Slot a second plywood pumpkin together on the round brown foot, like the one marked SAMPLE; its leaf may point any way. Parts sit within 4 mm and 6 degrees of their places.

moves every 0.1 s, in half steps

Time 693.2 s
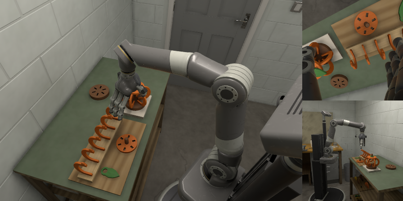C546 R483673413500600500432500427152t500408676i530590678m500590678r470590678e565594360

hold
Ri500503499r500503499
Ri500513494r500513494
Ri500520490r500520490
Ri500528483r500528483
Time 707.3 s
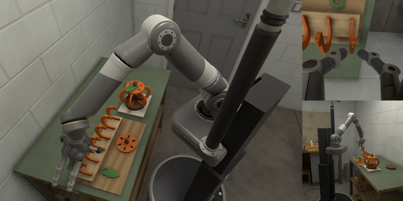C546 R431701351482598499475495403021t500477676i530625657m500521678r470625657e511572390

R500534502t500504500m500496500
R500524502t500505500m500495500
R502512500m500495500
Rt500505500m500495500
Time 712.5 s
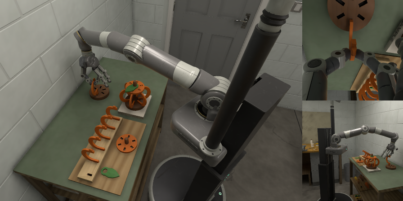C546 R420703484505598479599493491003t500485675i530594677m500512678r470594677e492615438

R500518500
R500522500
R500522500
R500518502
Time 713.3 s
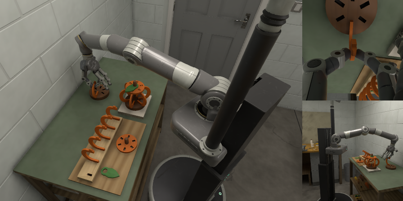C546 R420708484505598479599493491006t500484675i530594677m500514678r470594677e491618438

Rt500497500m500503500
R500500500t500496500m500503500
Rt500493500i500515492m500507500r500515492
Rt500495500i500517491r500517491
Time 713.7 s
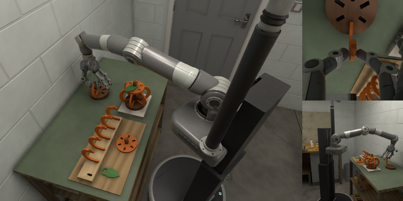C546 R420708484505598479599493491016t500479675i530602673m500518678r470601673e491618438

Ri500517490m500504500r500517490
R500494500i500516489r500516489
R500484500i500513490r500514490
R500466500i500510492r500510492
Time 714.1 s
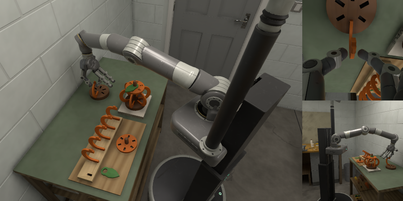C546 R420706484505598479599493490020t500477675i530621660m500521678r470621660e491617438

R501438496500496500500
R502426487500486500500i500504496
R505442471500466500500i500502498
R505468450500446500500r500501499
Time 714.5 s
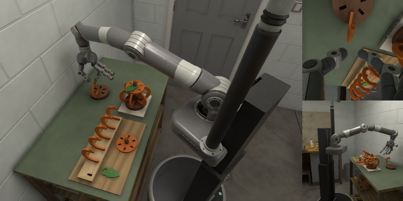C546 R420692480508598481599493510020t500477675i530622659m500521678r470624658e493609435

R505486432500426498500i500503497
R509496419500410498500
R510500413500404500500
R511500410500404500500r500502498
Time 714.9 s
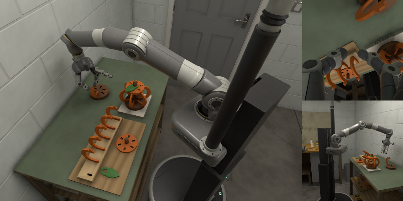C546 R422692461518598491570494571020t500477675i530622659m500521678r470623658e493600423

R512498412502406500500e511452429
R510498413502404500500e515452430
R512498412500404500500
R512500412500406500500
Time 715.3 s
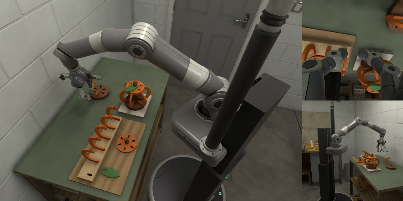C546 R425692442519598506502493600020t500477675i530622659m500521678r470623659e497588408

R514500414500404500500
R514498414500404498500
R512498412500406498500
R512500412498406500500
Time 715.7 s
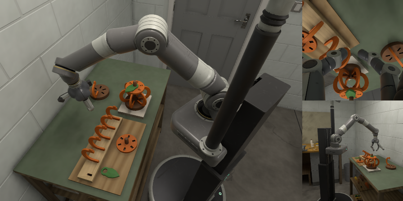C546 R427692423510598517433494574020t500477675i530622659m500521678r470623659e505577399

R514500414498406500500
R514498416500406500500
R514498416500406500500
R514500416498404498500
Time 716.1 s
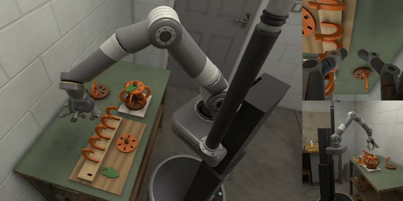C546 R430692403496598519401494508020t500477675i530622659m500521678r470623659e514569396

R515500418498406498500
R513498418498406500500
R513498418498406500500
R513500420500406498500
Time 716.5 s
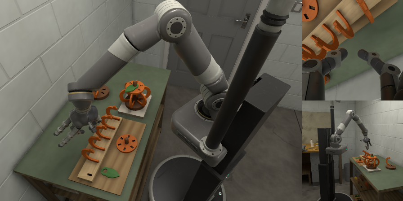C546 R433691385484598511422494438020t500477675i530622659m500521678r470623659e520564397

R511500420500408498500
R509502429498418498500
R508508446498436498500
R505516462498456500500
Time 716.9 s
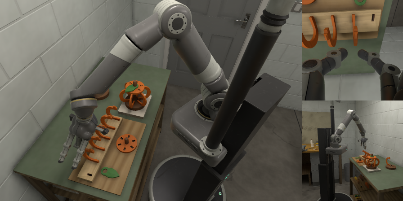C546 R435693370482598501468495405020t500477675i530622659m500521678r470623659e520564400

R503520481498478500500
R501516494500492500500
R502508500
hold
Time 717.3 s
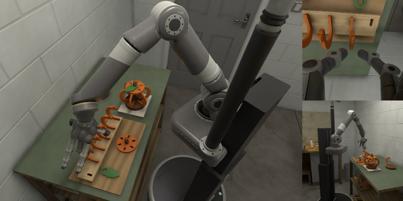C546 R436696368482598500475495403020t500477675i530622659m500521678r470623659e518565401

hold
R498504500
R498510500
R500520500
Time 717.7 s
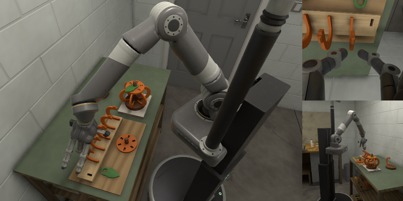C546 R435697368482598500475495403020t500477675i530622659m500521678r470623659e517566401

R500530500
R500534502
R500534502t500503500i500503497m500496500r500502498
R502524500t500504500m500495500
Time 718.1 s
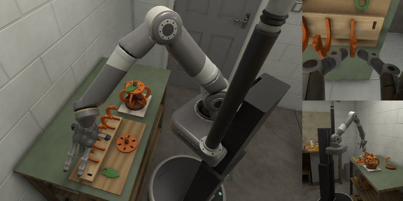C546 R435705369482598500475495403018t500478675i530622660m500519678r470622659e514569400

R502512498m500495500
R500504500t500504501i500503497m500495500
Rt500504501m500495500
Rt500504500m500495500
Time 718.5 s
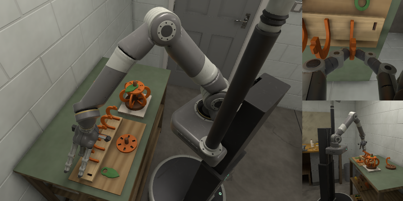C546 R435706368482598500475495403008t500483676i530621660m500514678r470622659e513570400

Rt500506500m500495500
R502496500t500503499m500496498
R500488500t500508497i500501499m500488495r500499500
R500476500t500512494i500497503m500481490r500496504
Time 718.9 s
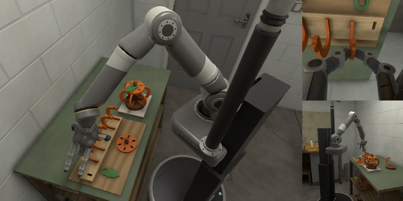C546 R435704368482598500475495403004t500485676i530620661m500512678r470620661e513569400

R500446500t500513494i500493505m500479490r500493506
R500414500t500513494i500492506m500479490r500493505
R500396502i500492506r500493505
R501394504500502498500i500492505r500493505
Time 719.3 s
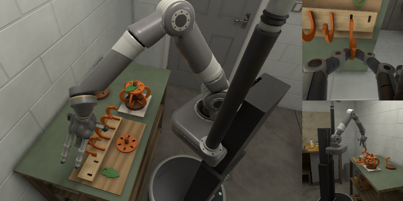C546 R435685369481598499475495403003t500485676i530611668m500512678r470611668e522563402

R501396514500514498500r500493505
R500406533500528500500
R499432561500550500500i500494503r500498501
R498462586500572498500i500493504r500501499
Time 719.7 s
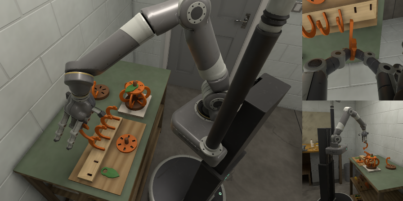C546 R435667379482598504447494415003t500486676i530604672m500512678r470606672e532556402

R497486600500586498500i500493504
R496496609502592500500i500494503r500498501
R497498613502594500500
R497500613502594500500r500496502
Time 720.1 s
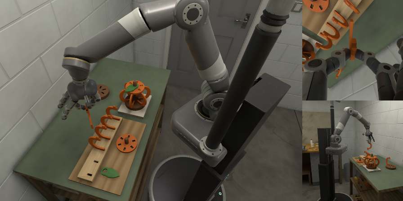C546 R435666404490598515404494471003t500486676i530597676m500512678r470605672e532557403

R495502615502594500500i500498501r500496502
R495500613502594500500
R497498613502594502500i500498501r500496502
R497500615502594502500
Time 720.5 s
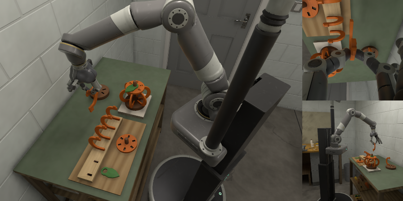C546 R434666429502598519410494544003t500486676i530595676m500512678r470600674e525561406

R497502615502594500500
R495502615502594498500r500497501
R495500615502592500500
R498500616502592500500
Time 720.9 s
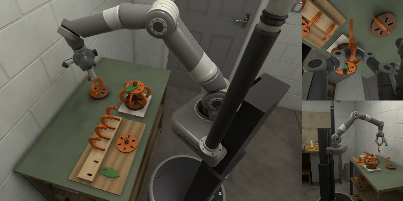C546 R433666455516598513463494593003t500486676i530595677m500512678r470597675e514570414

R500500616502594500500m500479490r500497501
R498506616502592500500
R497520613500588500500
R499538602500582500500
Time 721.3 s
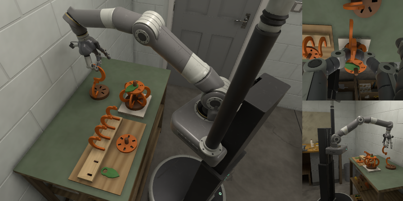C546 R433668480521598499533493594003t500486676i530595677m500512678r470595676e503585427

R501562579502562500500
R500580553500540502500
R499590525500522502500
R500592508
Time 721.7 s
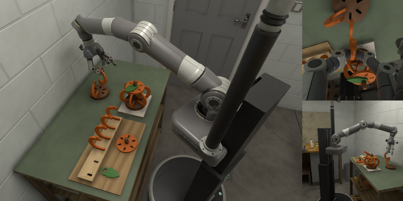C546 R433687490521598493558493581003t500486676i530595677m500512678r470594676e498600438

R500582500
R500568498
R500544498
R500522500
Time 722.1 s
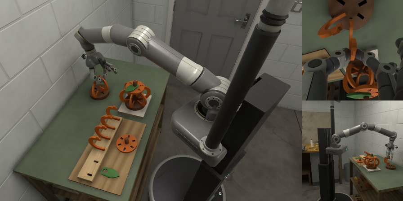C546 R433700490521598494558493581003t500486676i530595677m500512678r470594676e496605439

hold
R502500500
hold
hold
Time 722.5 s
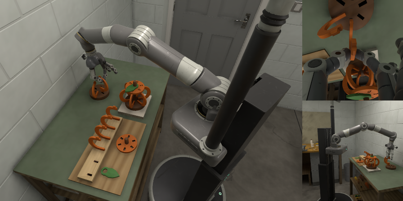C546 R433700490520598494558493581003t500486676i530595677m500512678r470594676e496605439

R500504500
R500508500
R500510500
R500510498
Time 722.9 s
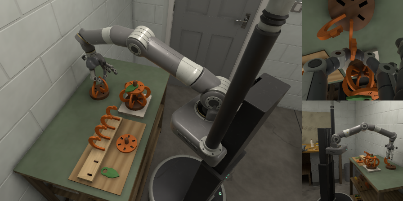C546 R433702490520598494558493581003t500486676i530595677m500512678r470594676e496605439

R502514498
R502520500
R500524500
R500522500
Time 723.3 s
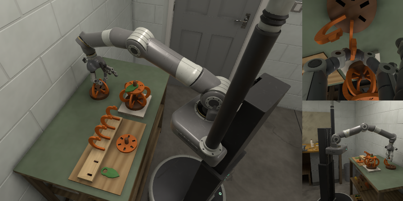C546 R433706489520598494558493581003t500486676i530595677m500512678r470594676e495607439

R500516500
R500510502t500509496m500484493
Rt500503499m500494498
R500500500500500498500t500499500m500501500
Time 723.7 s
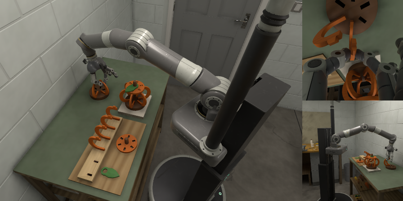C546 R433708490520598494558493581004t500485676i530595677m500512678r470594676e495608439

Rt500498500m500502500
Rt500497500m500503500
Rt500496500m500504500
Rt500493500i500515492m500507500r500514493
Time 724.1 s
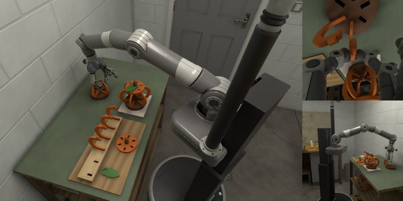C546 R433708490521598494558493581012t500481676i530595677m500516678r470595676e494609439

Rt500495500i500517491r500520489
Ri500517490r500522486
R500494500i500513491m500501500r500516489
R500482500i500510492r500511491
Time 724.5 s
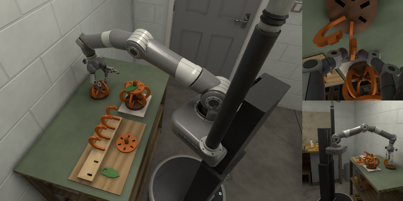C546 R433707490521598494558493581020t500477676i530616664m500521678r470620661e494609439

R500464498i500509493r500507495
R501436496500496500500
R501426485500484500500i500505496r500504497
R503444461500466500500i500505496r500502498
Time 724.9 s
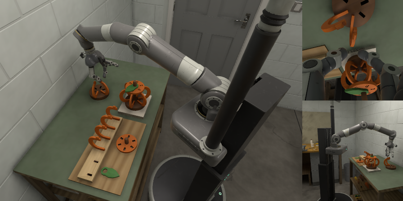C546 R433694487521598496550493586021t500477676i530622660m500521678r470625657e496602437

R504468436500444500500
R506486415500422500500i500502498
R508496403500408500500i500502498r500503497
R507498397500404500500
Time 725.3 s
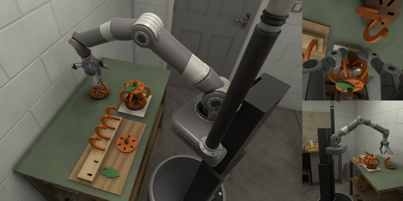C546 R434692468519598509489493599021t500477676i530622659m500521678r470622660e502586424

R507498397500404500500i500503497
R509500397500404500500
R509500397498402500500
R509498398498404500500
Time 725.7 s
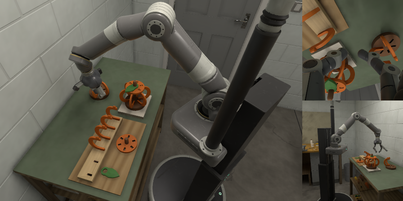C546 R436692445507598519423493564021t500477676i530622659m500521678r470622659e511572414

R509498400500404498500
R509500398500404498500
R509500398498404498500
R509500400498404498500
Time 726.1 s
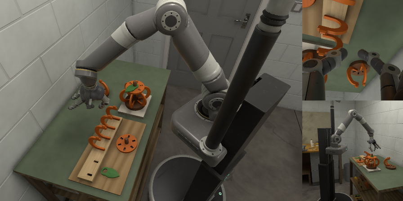C546 R438692422493598518400494492021t500477676i530622659m500521678r470622659e520564409

R508500403498404498500
R508500401498404498500
R508498403498406498500
R509500407498408498500
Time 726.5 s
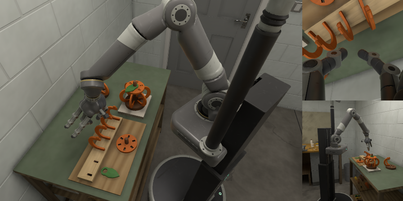C546 R439691399483598509433495426021t500477676i530622659m500521678r470622659e525561409

R506502413498414498500
R503508432498432498500
R502514455498454500500
R502518477498478500500
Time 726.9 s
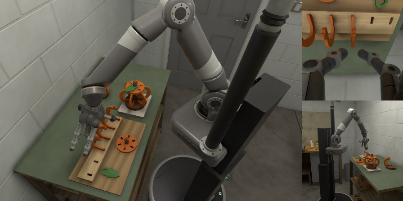C546 R440694386482598500474495404021t500477676i530622659m500521678r470622659e524562412

R500518492498492498500
hold
hold
hold
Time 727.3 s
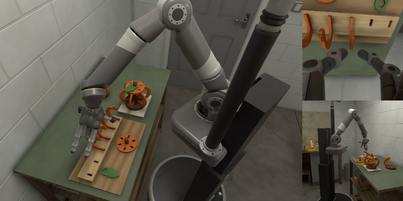C546 R440695385482598499475495403021t500477676i530622659m500521678r470622659e522563412

hold
R500504500
R500510502
R500520502
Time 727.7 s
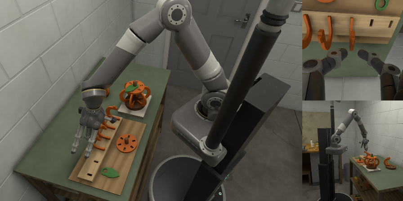C546 R440697385482598499475494403021t500477676i530622659m500521678r470622659e522563412

R500530500
R500536500
R502534500t500504500i500502498m500495500r500503498
R502522500t500505500
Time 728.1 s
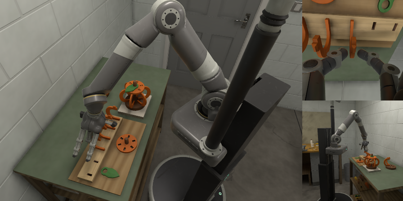C546 R440704385483598499475495403017t500479676i530622660m500519678r470623658e518567412

R502512500t500505500m500495500
Rt500505500i500503497m500494500
Rt500505500m500494500
Rt500505500m500494500
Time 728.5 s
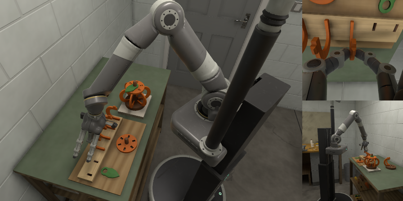C546 R440705385482598499475495403006t500484676i530621661m500513679r470624657e517567412

Rt500501500m500498499
R500498500t500505498i500502498m500491496r500497503
R500490500t500510495i500499501m500483492r500493506
R500474500t500513494i500495504m500479490r500493506
R500442502i500493505r500492506
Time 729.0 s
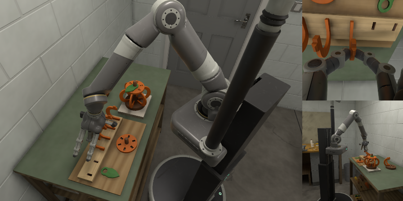C546 R440703385482598499475494403003t500485676i530618663m500512678r470619662e519566412

R500412502t500513494i500492506m500479490r500492506
R500396500i500492505r500492506
R501392504500504500500i500492505r500492505
R497396519500512500500t500512495r500492505
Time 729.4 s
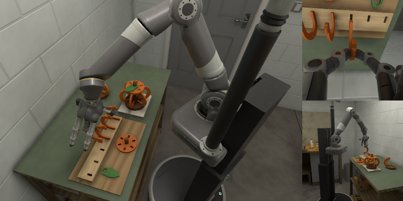C546 R440681386481598499474494404003t500486675i530608670m500512678r470610668e531558412

R499406539500524498500i500493504r500492505
R497434568500542498500i500494503r500492505
R494464597500558500500
R493486613500566500500i500495502r500496502
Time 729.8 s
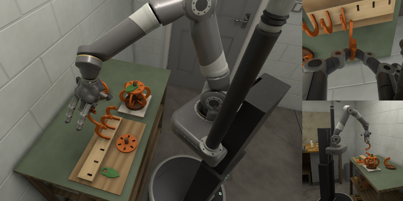C546 R440666400482598504446494416003t500486675i530601674m500512678r470601674e539554412

R495498621502572500500i500495502
R495500623502574500500
R495500621502572500500i500497501r500498501
R495500623502572502500
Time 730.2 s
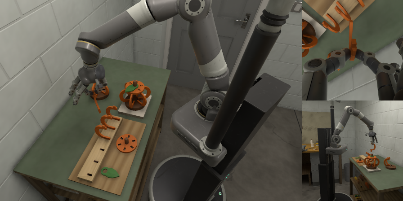C546 R438666428488598514409494458003t500486675i530596676m500512678r470599675e536556415

R495500621502572502500
R493498622502572500500
R493500622502572500500
R493502623502572502500
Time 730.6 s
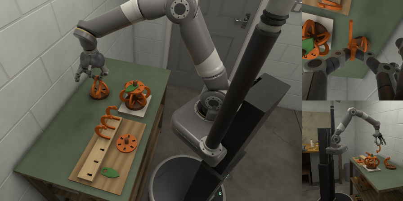C546 R437666455497598519401494514003t500486675i530595676m500512678r470597676e528561421

R493500623502572502500
R495500623502572500500
R493504623502572500500
R492518620504570499500
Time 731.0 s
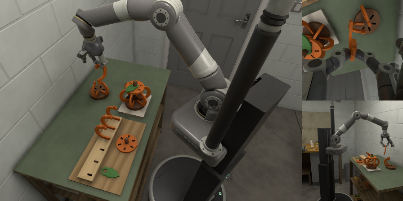C546 R436666483508598518425494566003t500486675i530595676m500512678r470597676e517573430

R495534611504564499500
R496558586502548502500
R497580560502534502500
R500590531502518502500
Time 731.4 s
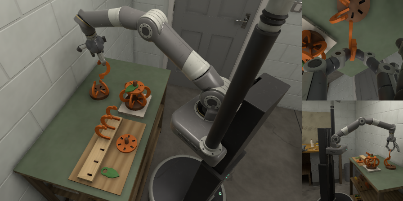C546 R435678503516598514457494590003t500486675i530595676m500512678r470597676e506590441

R500594510
R500584500
R500570498
R500546498500500500500
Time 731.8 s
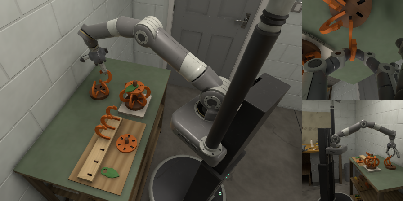C546 R435697504516598515459493591003t500486675i530595676m500512678r470597676e503597444

R500522498
R500506498
R500500498500498502500
hold
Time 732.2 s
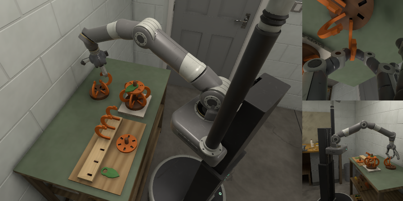C546 R435700504516598514459493591003t500486675i530595676m500512678r470597676e502599444

hold
R500504500
R500506498502500502500
R500508498
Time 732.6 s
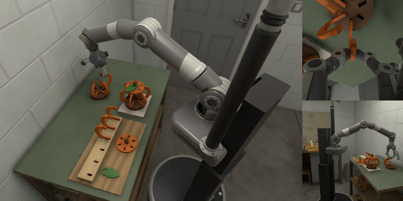C546 R434701504515598515459492591003t500486675i530595676m500512678r470597676e502598444

R500508498
R502516500
R500520502
R500522500
